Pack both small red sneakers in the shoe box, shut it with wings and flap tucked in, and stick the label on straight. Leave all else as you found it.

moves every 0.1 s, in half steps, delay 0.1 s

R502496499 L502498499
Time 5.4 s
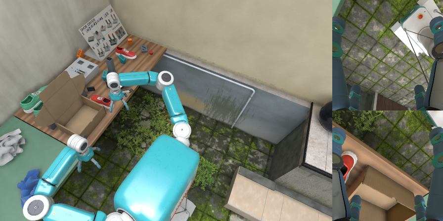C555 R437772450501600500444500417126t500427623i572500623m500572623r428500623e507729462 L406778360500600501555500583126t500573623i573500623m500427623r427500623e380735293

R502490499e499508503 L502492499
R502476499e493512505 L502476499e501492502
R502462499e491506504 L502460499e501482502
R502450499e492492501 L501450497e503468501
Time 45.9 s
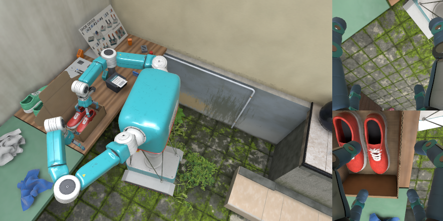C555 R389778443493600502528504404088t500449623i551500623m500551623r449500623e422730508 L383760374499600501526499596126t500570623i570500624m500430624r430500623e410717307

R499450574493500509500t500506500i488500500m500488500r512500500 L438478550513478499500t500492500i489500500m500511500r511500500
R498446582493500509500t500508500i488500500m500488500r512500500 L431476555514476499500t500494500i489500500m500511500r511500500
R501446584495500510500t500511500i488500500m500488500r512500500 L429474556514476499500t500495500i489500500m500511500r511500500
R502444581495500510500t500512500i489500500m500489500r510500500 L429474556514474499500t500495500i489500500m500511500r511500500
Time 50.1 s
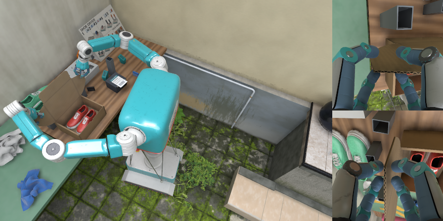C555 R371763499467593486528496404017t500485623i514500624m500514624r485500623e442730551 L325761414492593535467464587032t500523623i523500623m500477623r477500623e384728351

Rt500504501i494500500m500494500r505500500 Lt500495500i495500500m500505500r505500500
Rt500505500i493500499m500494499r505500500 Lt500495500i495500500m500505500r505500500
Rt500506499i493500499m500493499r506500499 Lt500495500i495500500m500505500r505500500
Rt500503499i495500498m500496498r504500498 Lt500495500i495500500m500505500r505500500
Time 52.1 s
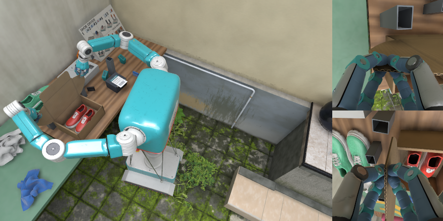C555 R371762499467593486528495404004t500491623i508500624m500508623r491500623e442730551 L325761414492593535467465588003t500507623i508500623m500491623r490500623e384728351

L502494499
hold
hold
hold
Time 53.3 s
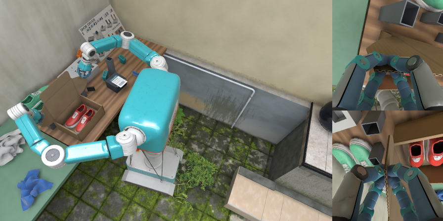C555 R375763496464592485497483401004t500491623i507500623m500508623r491500623e444731553 L330761413491592538439465571002t500507623i508500623m500492622r491500623e386727343

R514496475483534496500 L527498504504468483500
R513496473483532496500 L528496506505468485500
R511498474483532494500 L529496508507466484500
R511498472483534494500 L527496509506466483500
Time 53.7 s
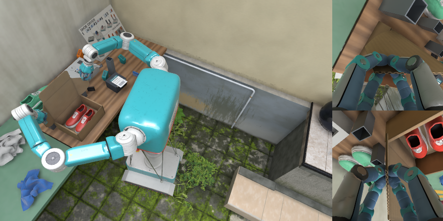C555 R378763491463592484469471410003t500491623i507500623m500507623r491500622e443733552 L336761413492592539417472548002t500507623i508500622m500492622r491500623e387727338

R508498471483534496500 L528498511504468483500
R508498471483532496500e493500492 L529498512504468483500i485501491r516501490
R508498471481532497500 L529498512506466483500i485501491r516501490
R505498470481532497500 L527498513507466484500i485501491r516501490
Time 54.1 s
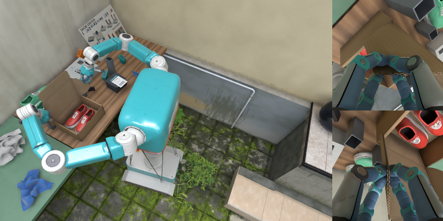C555 R379763486463591482448464423003t500492623i507500623m500508623r491500622e442733551 L341762415493591541406481527002t500507623i508500622m500491623r491500623e388727337

R503500469483532496500 L527500513507468484500i485501491m500516491r516501490
R503502469483532496500 L525500514507468484500t500491495i487501493m500514492r514501492
R501502470483532496500t500509494i483501489r515501491 L523502515507466484500t500493496i490501494m500512493r512501493
R501504470481532497500 L524502516506466483500t500492496i488501493m500514492r514501492
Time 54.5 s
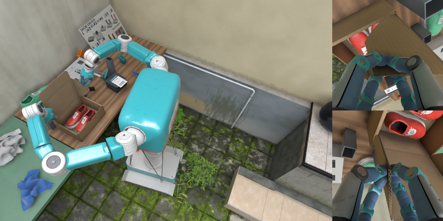C555 R380763480460590481429457444003t500492622i508500623m500508623r491500622e439735548 L346762418493590543400491502003t500507622i508500623m500490624r491500623e389727335

R497502471481532497500t500509495i482501489r515501492 L522502517506468483500t500491495i486501492m500516490r516501490
R497502471483532494500i482501489m500482489r515501492 L521502520504468483500t500490494i485501491m500517489r517501489
R495504472483532494500i482501488r515501491 L519504521504466483500i485501491r517501489
R498508473483530496500i482502488r516502491 L522506517505470485500i485501491r517501489
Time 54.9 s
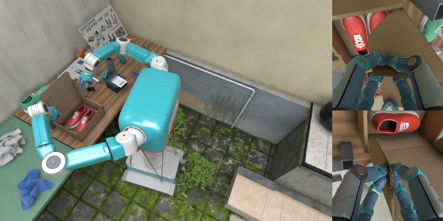C555 R379764474458589481417454469004t500491622i508500624m500509624r490500623e437737545 L350763422492589545403504476004t500507623i509500623m500490624r490500624e389727335

R515518473493516503500t500509495i482502488r516502491 L531518503507486495500i485501491r517501489
R531532470501500508500i482502488r516502491 L543532489507500506500
R539544474506492510500i481502488r516502491 L546542480506508510500
R541550479509488512500i481502488r517502491 L542550477505514513500
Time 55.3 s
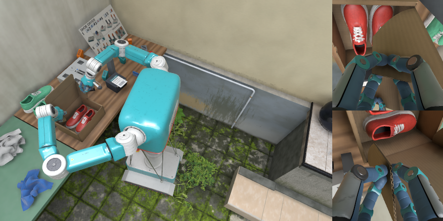C555 R384769468454587482415451482003t500492622i509500624m500509624r489500623e435741542 L358768422487587547407506463005t500508623i508500622m500490624r491500623e392729328

R540554486511486511500t500507496i481502488r517502491 L535554475503514514500i486501492m500519488r517501490
R537556490511486511500i481502487m500482488r517502491 L531556475503514514500
R532558494508488510500i481502487r517502491 L525560477503512512500
R526560496507490508500i481502487r517503491e510532505 L520560479502510510500
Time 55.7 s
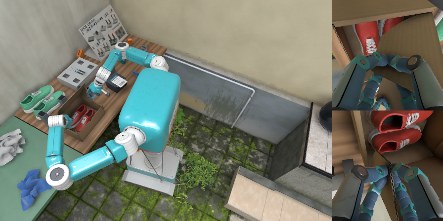C555 R391779466449585485420447472003t500492622i509500624m500508623r489500623e436746543 L364778417482585550405498470005t500508623i508500622m500489624r491500623e395733321

R521550498506492504500i481503487r517503491e509524505 L515550483503508507500
R514534499503494503500t500506497i485502491m500486492r513502494 L510536487502506506500t500492496i490501494m500515491r513501493
R508518499t500502499i495501497m500495497r504501498 L505518491t500497499i496500498m500505498r505500498
Rt500499500i501500500m500501500r499500500 Lt500501500i501500500m500499500r499500500
